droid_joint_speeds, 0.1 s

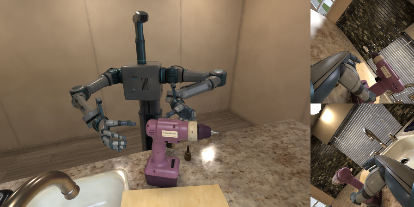R joints 80 28 95 75 11 -6 -17, 695 100 172, 2 100 -1, 100 -2 0, 83, tips 15 -2 122, 21 96 121, 4 96 123, -12 96 119, -28 96 101. L joints 97 78 76 130 -21 82 -18, 602 278 166, 94 -33 -9, -32 -94 11, 65, tips 15 10 122, 15 -103 119, 6 -36 87, -9 -31 78, -18 -32 70. Torso joints 774. Camera 1150 292 475, -90 -18 -39, -17 98 -5

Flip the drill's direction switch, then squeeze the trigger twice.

done
